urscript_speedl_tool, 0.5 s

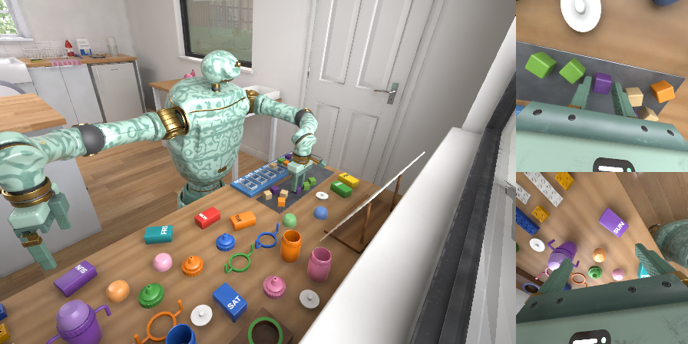R -424 429 389, 1 100 0, -35 0 94, 110. L 184 576 856, 0 100 0, -69 0 -73, 37. Base. Camera 1411, 2 51 86, 100 -4 0

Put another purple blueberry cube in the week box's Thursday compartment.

speedl(in_tool([0.000, 0.000, 0.000, 0.00, 0.00, 0.00]), a=5) # right
rq_move(0) # right
speedl(in_tool([0.001, 0.000, 0.012, 0.00, 0.00, 0.01]), a=5) # left
rq_move(204) # left
set_base([0.000, 0.000, 0.000])
